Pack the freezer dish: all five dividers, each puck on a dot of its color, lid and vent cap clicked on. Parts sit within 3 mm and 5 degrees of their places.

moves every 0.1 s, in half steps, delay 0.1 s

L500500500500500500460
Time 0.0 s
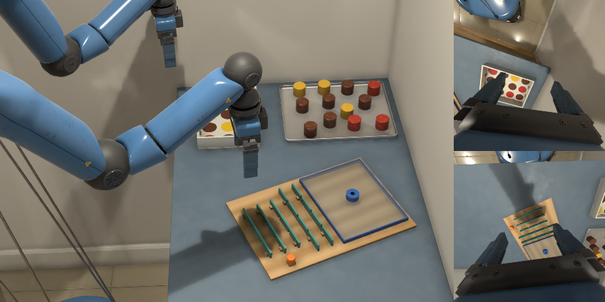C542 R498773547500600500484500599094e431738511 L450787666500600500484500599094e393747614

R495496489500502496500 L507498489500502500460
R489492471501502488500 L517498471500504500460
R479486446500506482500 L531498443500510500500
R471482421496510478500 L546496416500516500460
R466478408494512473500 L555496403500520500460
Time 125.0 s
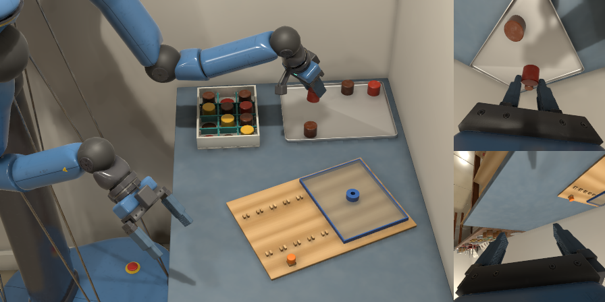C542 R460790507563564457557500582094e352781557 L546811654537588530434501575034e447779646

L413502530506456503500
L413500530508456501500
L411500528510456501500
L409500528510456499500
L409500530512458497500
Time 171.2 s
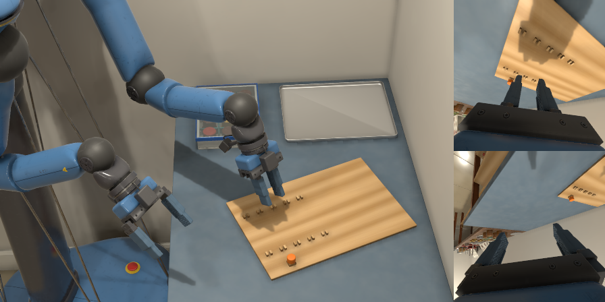C542 R459790507563564457557500582094e352781557 L514812551529590468574500567032e439779624

L531508382498494498500
L528524396
L524538416500496500500
L515542451
L505538484
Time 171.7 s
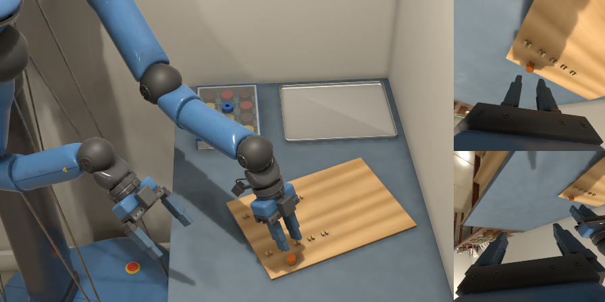C542 R459790507563564457557500582094e352781557 L521818523531590470571500571032e451762603

L500524500
hold
hold
hold
hold
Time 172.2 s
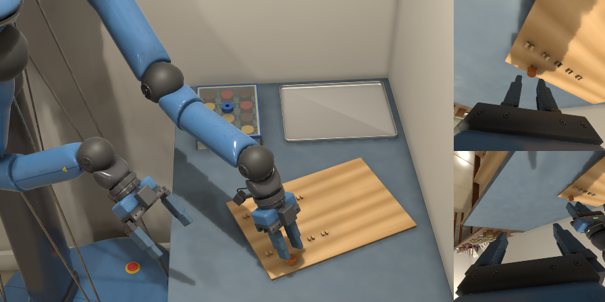C542 R459790507563564457557500582094e352781557 L521822522531590469571500571032e452760601

L504514502
L503528506
L502528504498500500500
L500522502
L500512500
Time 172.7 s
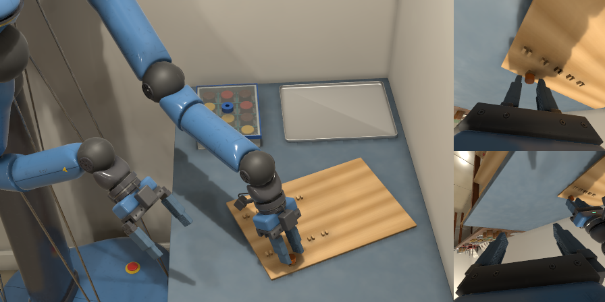C542 R460790507563564457557500582094e352781557 L522827523531590469571500571032e452760601

hold
L500500500
L500500502500500500468
hold
hold
hold
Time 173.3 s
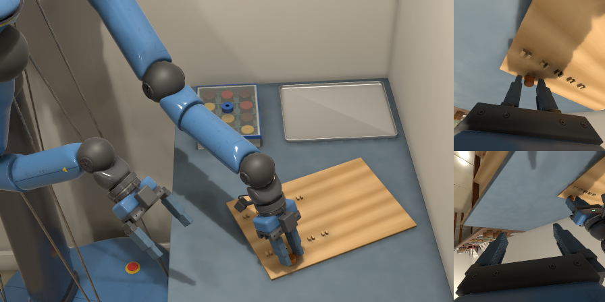C542 R459790507563564457557500582094e352781557 L522829523531590469571500571025e453760601

hold
hold
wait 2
L500478500
L498454502
L497424510500496500500
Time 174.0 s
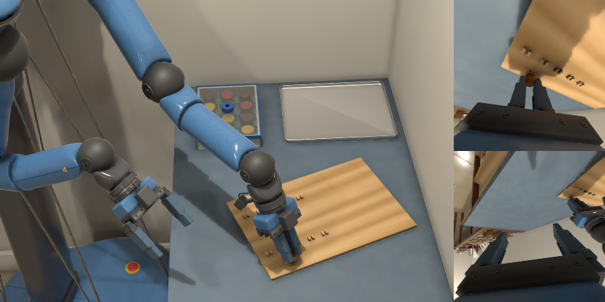C542 R460790507563564457557500582094e352781557 L522825523531590469571500571018e452760601

L493410528502494500500
L484432563502490502500
L475468598502486502500
L469490614502482502500
L469498616502480502500
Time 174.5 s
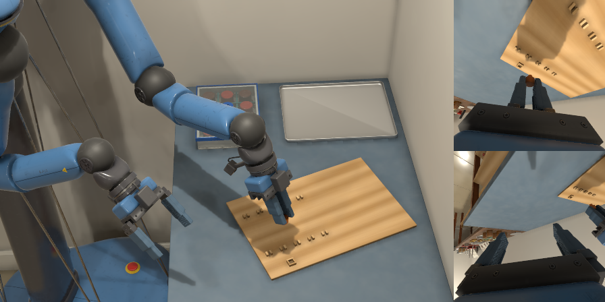C542 R460790507563564457556500583094e352781557 L518809539533590472564500577018e446770611

L471502616502480502500
L471502616502478502500
L469502616502478502500
L469502616502478500500
L471502616502476500500
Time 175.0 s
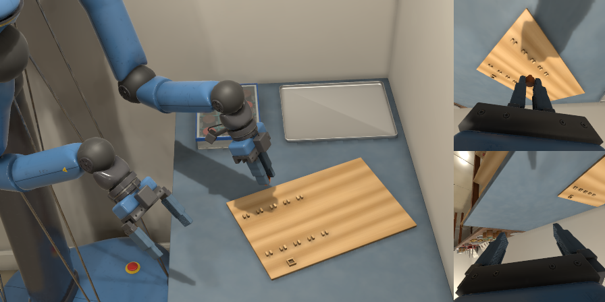C542 R460790507563564457557500583094e352781557 L510809571536591479548501588018e433782630

L471502616502476500500
L471502616502476500500
L469502616502476500500
L469500616502476500500
L471500616500476498500
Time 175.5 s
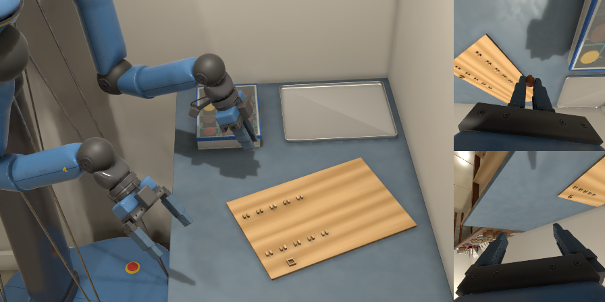C542 R460790507563564457557500583094e352781557 L501809602540591488527500596018e417787646

L471502616500478498500
L471502616502478498500
L469500618502480498500
L469500616500482496500
L472506608500484496500
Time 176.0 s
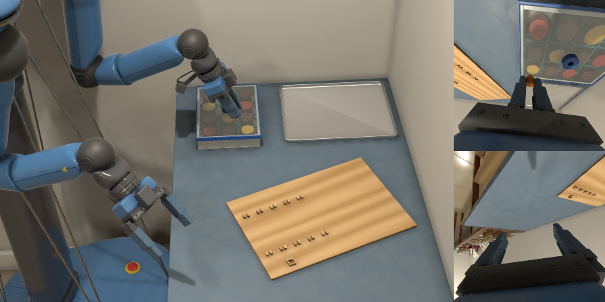C542 R460790507563564457557500583094e352781557 L493809634543590496508500600018e398786654

L475510594502488498500
L484518563502492498500
L493522531
L499516512500498500500
hold
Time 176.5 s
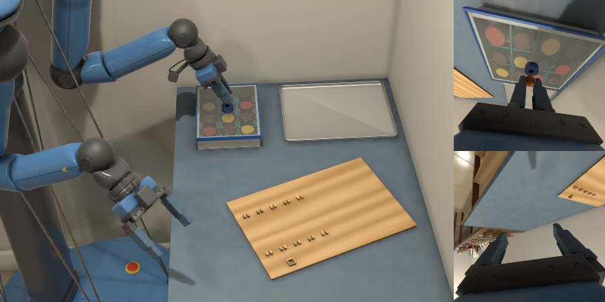C542 R459790507563564457557500582094e352781557 L489813651545589500500500600018e386784650

hold
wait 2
L500508500
L502516500
L500514500
L500510500
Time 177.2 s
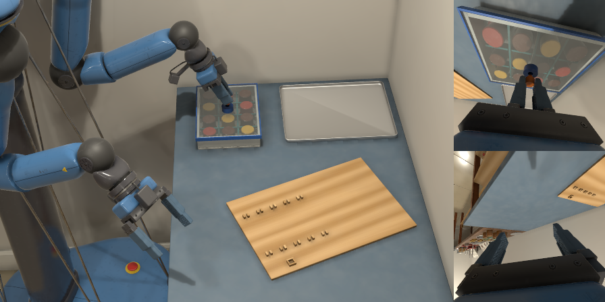C542 R459790507563564457557500582094e352781557 L489815651544590500500500600018e386784650

L500510500
L500512500500500502500
L500514500
hold
hold
hold
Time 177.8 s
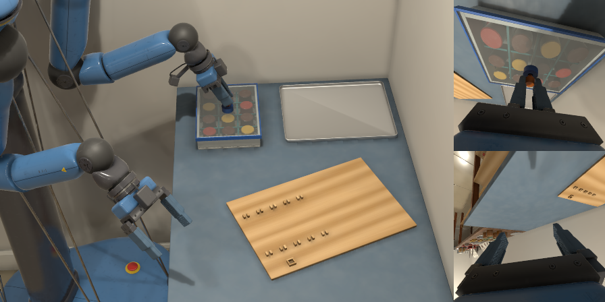C542 R459790507563564457557500582094e352781557 L489816651545589500500500600018e386784650

L500512500
L500510500
hold
L502508500
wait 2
L500508500
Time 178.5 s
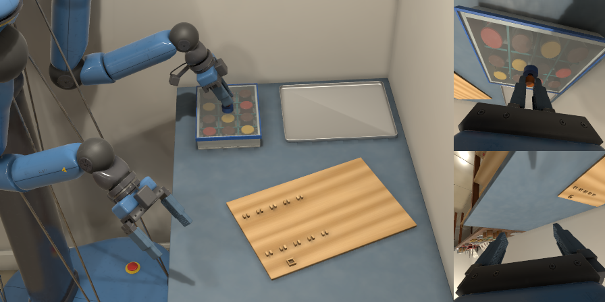C542 R459790507563564457557500582094e352781557 L489816651545589500500500600018e386784650

hold
L498508500
L498508502
hold
L500508502
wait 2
L502508500
L500508498
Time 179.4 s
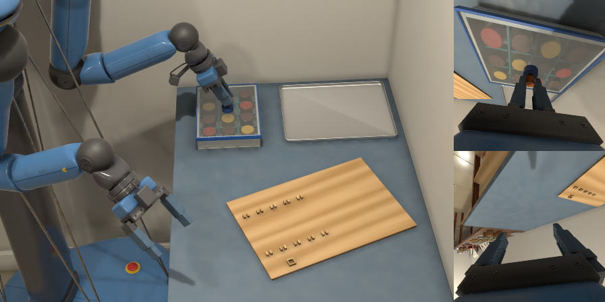C542 R459790507563564457557500582094e352781557 L489816651545589500500500600018e386784650

hold
hold
L498508496500500502500
L496510496
L494510497
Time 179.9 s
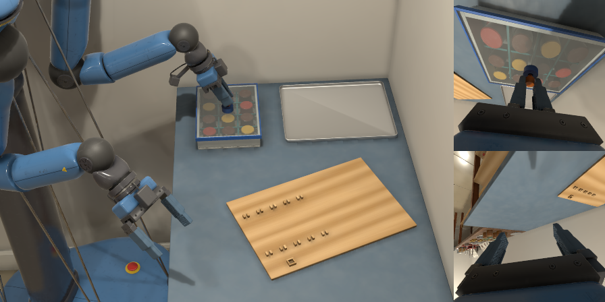C542 R459790507563564457557500582094e352781557 L489816651545589501499499600018e386784650

hold
L494510499
L494512501
L492512503
L494512503
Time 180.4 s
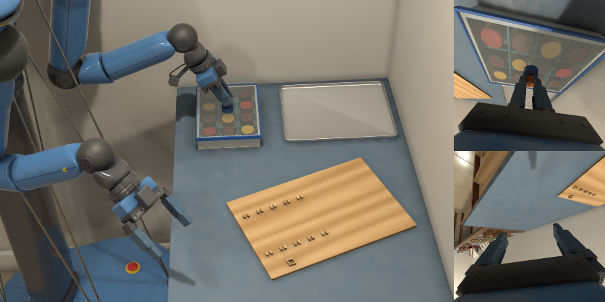C542 R459790507563564457557500582094e352781557 L489816651546589500500500600018e385784650

L495510506
L497510506
L504504504
L502502504
L502502502500498500500
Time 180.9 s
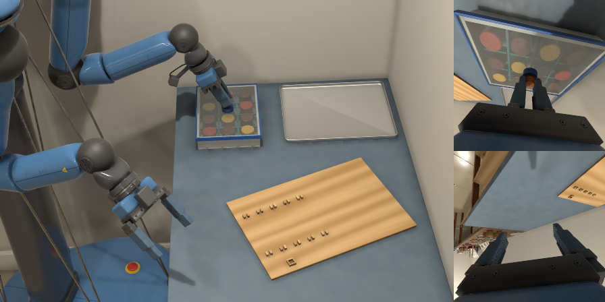C542 R459790507563564457557500582094e352781557 L488817651544590499500501600018e385784649

L502504500
L502504500498500502500
L502504502
L502504500500500502500
L502504500500500502500
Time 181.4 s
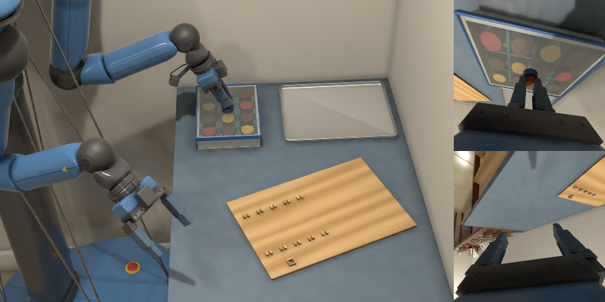C542 R459790507563564457557500582094e352781557 L488818651543590498500502600018e386784649

L502504500498502504500
L502506500
L502506498500500502500
L502508498500500502500
L502508498498500504500
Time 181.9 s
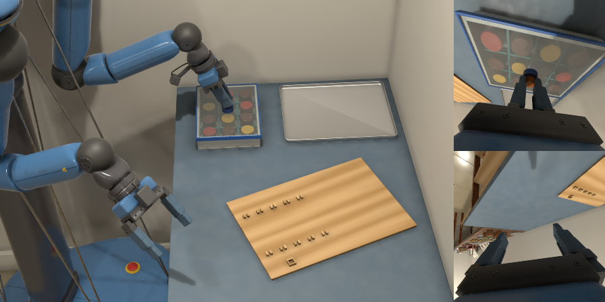C542 R459790507563564457557500582094e352781557 L489818651541591498500502600018e388784649

hold
hold
L502500500500500500500
hold
hold
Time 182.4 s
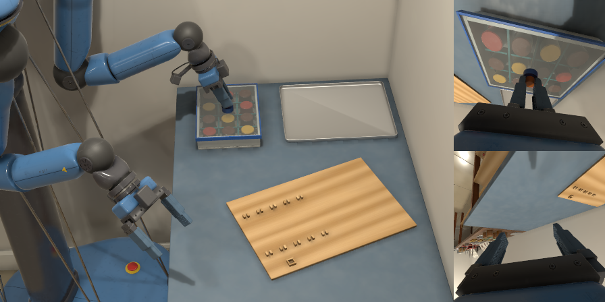C542 R459790507563564457557500582094e352781557 L489818651539592497500503600018e389785649

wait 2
L502502500
L504506500503500494500
L504510500505500488500
L504516500
L504522502
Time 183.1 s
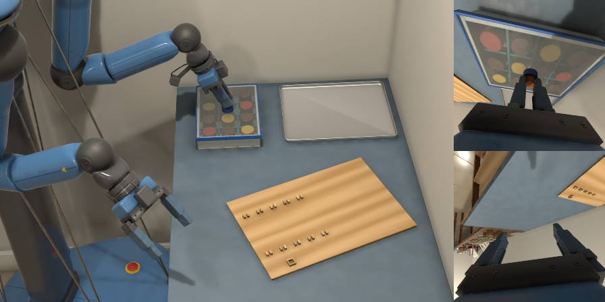C542 R459790507563564457557500582094e352781557 L489818651543590499500501600018e386784650

L504528502500500500500
L504532502
L504532502
hold
L504530502
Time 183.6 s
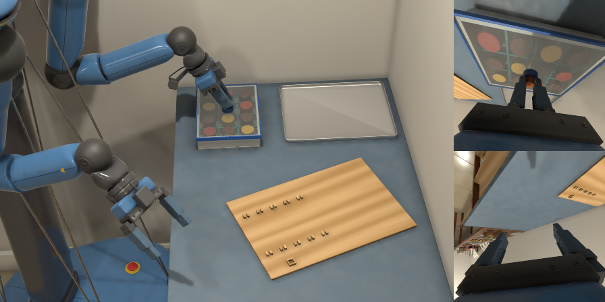C542 R459790506563564457557500582094e352781557 L489818651547588500500500600018e384783649

hold
hold
L504520502
L504510502
L504502502
L504496502
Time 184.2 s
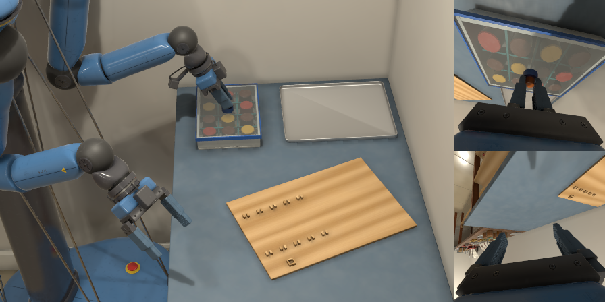C542 R459790507563564457557500582094e352781557 L489818651545589499500501600018e384784650

hold
hold
hold
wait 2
L502498502
L502502502500498500512
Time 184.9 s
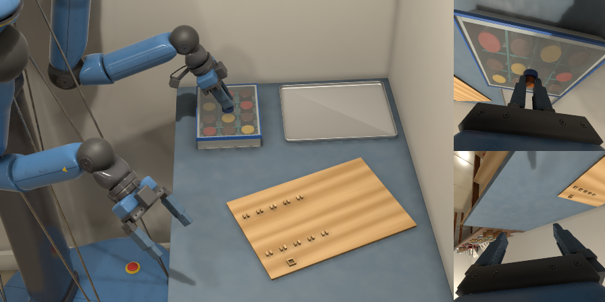C542 R459790507563564457557500582094e352781557 L489818651544590499500501600018e385784650

hold
hold
hold
hold
L500500500
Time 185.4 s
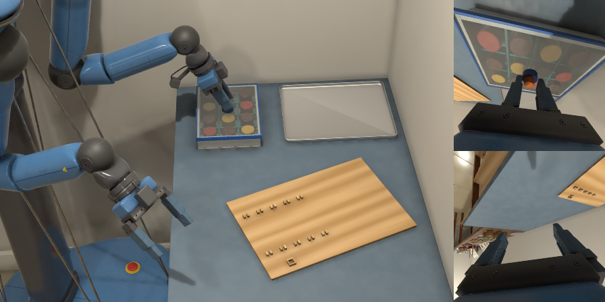C542 R460790507563564457557500582094e352781557 L489818652544590500499501600030e385784650

hold
hold
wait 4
L500482500
L504462504
L517444528
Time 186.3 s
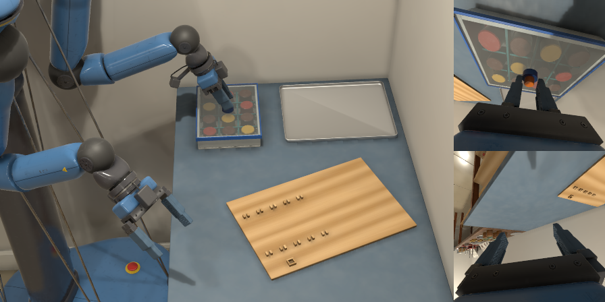C542 R459790507563564457557500582094e352781557 L489817652544590500499501600030e386784650

L531436555500500500540
L529442577500500500540
L516452590500500500540
L490460585502500500540
L469466569502500500533
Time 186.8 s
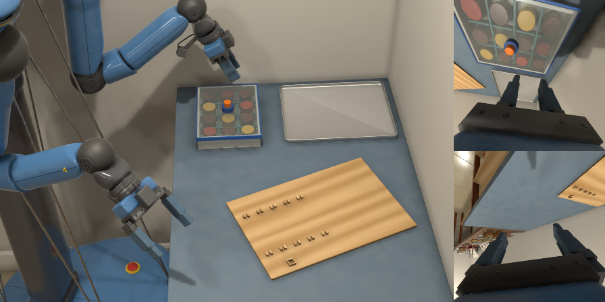C542 R460790507563564457557500582094e352781557 L495802667544590499499501600047e401787648

L466474545
L475484526
L489494511
hold
hold
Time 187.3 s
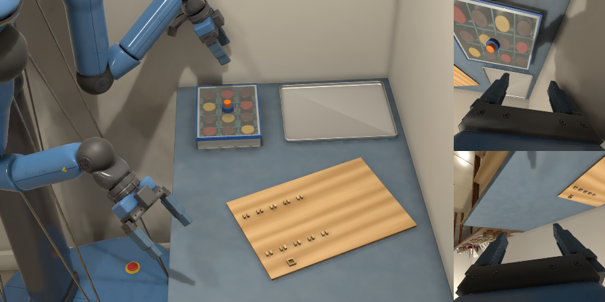C542 R459790507563564457557500582094e352781557 L488796679544590500500500600080e404787647

L500500500
hold
hold
hold
hold
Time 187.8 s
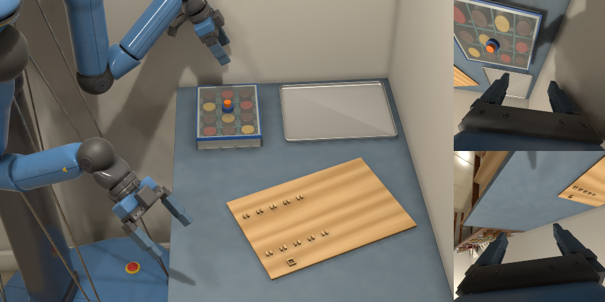C542 R459790507563564457557500582094e352781557 L488796679544590500500500600080e404787647

hold
hold
hold
hold
hold
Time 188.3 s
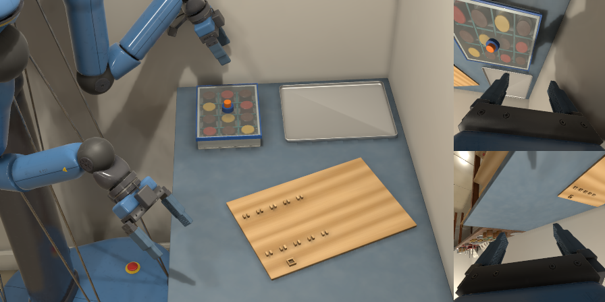C542 R459790507563564457557500582094e352781557 L488796679544590500499500600080e404787647

hold
hold
hold
hold
hold
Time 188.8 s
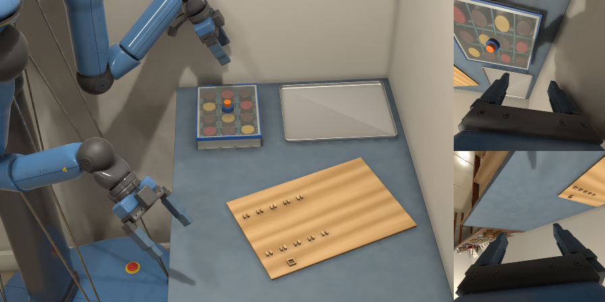C542 R459790507563564457557500582094e352781557 L488796679544590500499500600080e404787647

done
